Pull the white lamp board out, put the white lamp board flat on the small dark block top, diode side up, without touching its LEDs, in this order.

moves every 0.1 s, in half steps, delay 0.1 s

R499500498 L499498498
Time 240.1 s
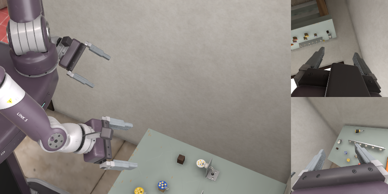C550 R485751415574562527513527404094e403659402 L458785508585545471549458577094e403697554

L499500498
L500506500506504501500
L502516503512510504500
R501498497 L503526505518516505500
L507536510524522508500e551502507
L510544515533530509500e568502507
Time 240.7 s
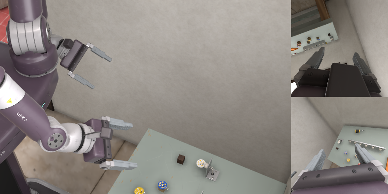C550 R485751415574562527513526404094e403659402 L459789509581549469555453569094e408698555

L515552519540536509500e582502502
L523556523544542508500e591502498
L532556526548548506500e601502489
L546556524551552504500e610502476
L560554520554558502500e619502462
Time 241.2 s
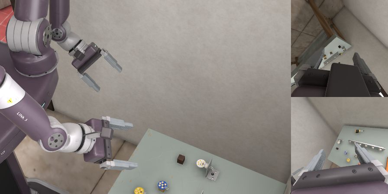C550 R485751415574562527513526404094e403659402 L464804515564567464576440524094e431699556

L575548514557562498500e623502445
L588542505557564495500e620502431
L600536490556568493500e617502413
L608528470554568490500e605504399
Re500502500 L615522448550568485500e594506385
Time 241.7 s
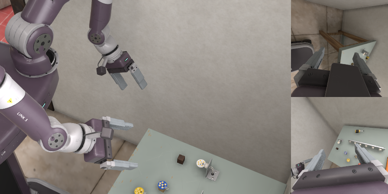C550 R485751415574562527513526404094e403659402 L486817518546584471566446447094e464700540

L613512428545568484500e582506379
L607506408540564485500
L595500391536560482500
L580498380532558483500
L566494373528554484500e522504383
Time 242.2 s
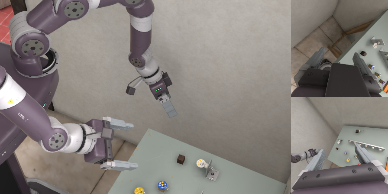C550 R486751415574562527513526404094e403659402 L517822497542589480511473404094e485702507

L550492374521548485500e513504392
L535490381517542486500e503504406
L522490393514536488500e497506417
L512490407510530490500e494502434
L504494427507524493500e493502451
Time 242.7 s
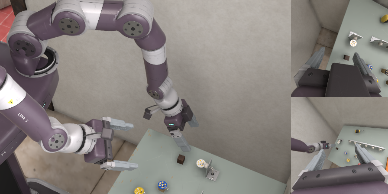C550 R485751415574562527513527404094e403659402 L530821465544588480467495406094e488703479

L503494452504516495500
L499496474
hold
hold
hold
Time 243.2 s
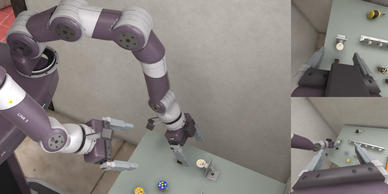C550 R485751415574562527513527404094e403659402 L531820453544587478455500411094e487703471

hold
hold
L496496501
hold
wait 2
L505508497500502500461
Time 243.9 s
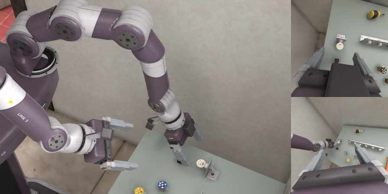C550 R485751415574562527513527404094e403659402 L531820453544587478455500411094e487703471

L513522491
L520536486
L525542483
L524540486501500497500
L519534489
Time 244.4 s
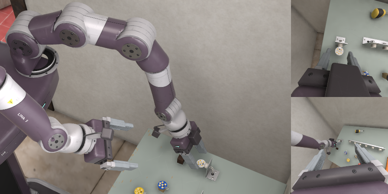C550 R485751415574562527513527404094e403659402 L536829450544587477454500411055e489711470

L512524492
L507512495
L503504498
hold
hold
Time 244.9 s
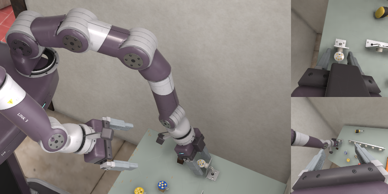C550 R485751415574562527513527404094e403659402 L539834449545587477455500411055e490719469

hold
L498498501500502500460
L498498501500502500460
L497496499500500500460
L497496499500500500490
L498496501500500500490
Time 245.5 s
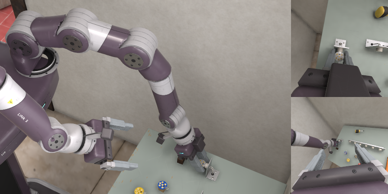C550 R485751415574562527513527404094e403659402 L539834449544587477454500411029e490719469

L498496501500500500490
hold
hold
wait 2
L494496502
L489496505
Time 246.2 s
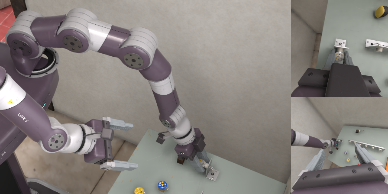C550 R485751415574562527513527404094e403659402 L539834449544587477454500411029e490719469

L481496508
L475498512
L468498517
L470498513
L475500510
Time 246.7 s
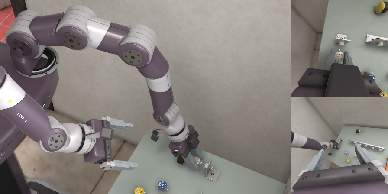C550 R485751415574562527513527404094e403659402 L534833452544587477454500411029e489717470

L481500508
L489498505
hold
hold
hold
L492498503
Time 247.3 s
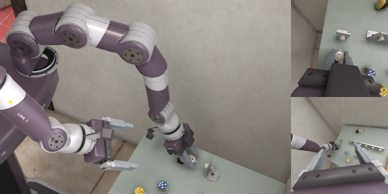C550 R485751415574562527513527404094e403659402 L531834453544587477454500411029e489716471

L485498506
L478500510
L471502515
L473504514
L476506511
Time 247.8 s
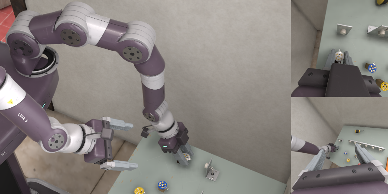C550 R485751415574562527513527404094e403659402 L526834456544587477454500411029e489716472

L484510508
L491512504
L496510501
L497504499
hold
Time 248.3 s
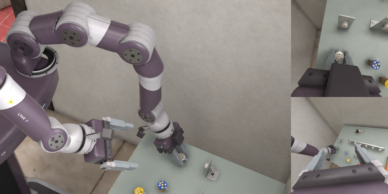C550 R485751415574562527513527404094e403659402 L523837457544587477454500411029e489718473

hold
L497500499500500500536
hold
hold
hold
hold
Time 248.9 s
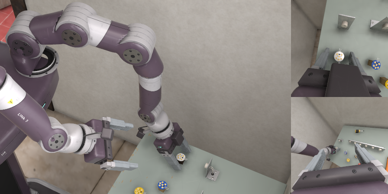C550 R485751415574562527513527404094e403659402 L523837457544587477454500411065e489719473

hold
L496494501
L491486504
L484468508
L475450512
L468434517
L459422521
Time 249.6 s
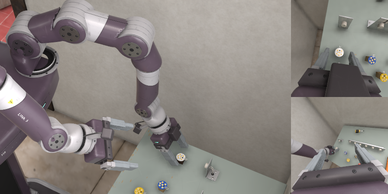C550 R485751415574562527513527404094e403659402 L520831459544587477454500411065e488712474

L462428519
L475450512
L487474506
L494488502
hold
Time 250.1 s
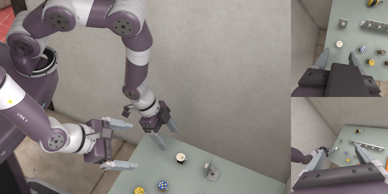C550 R485751415574562527513527404094e403659402 L512816463545587477454500411065e483697477

hold
hold
hold
hold
hold
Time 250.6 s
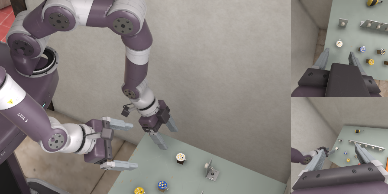C550 R485751415574562527513527404094e403659402 L512816463544587477454500411065e483696477

hold
hold
hold
hold
hold
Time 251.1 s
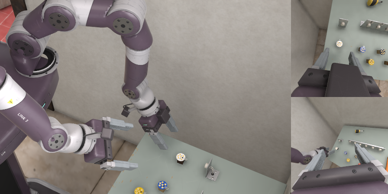C550 R485751415574562527513527404094e403659402 L512816463544587477454500411065e483696477

done
